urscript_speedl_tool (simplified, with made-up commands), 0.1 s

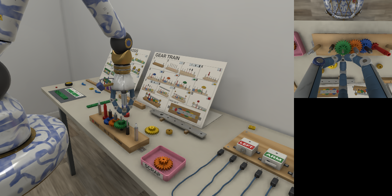R -87 311 654, -1 100 0, -20 0 98, 9, tips 0 -13 146, 11 6 146, -10 6 145. Base. Camera 415, 0 37 93, 100 -1 0

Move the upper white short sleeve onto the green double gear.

speedl(in_tool([0.019, -0.012, 0.004, 0.00, 0.00, 0.00]), a=5)
rq_move(255)
set_thumb([0.000, 0.000, 0.000])
set_index([0.000, 0.000, 0.000])
set_middle([0.000, 0.000, 0.000])
set_base([0.000, 0.000, 0.00])
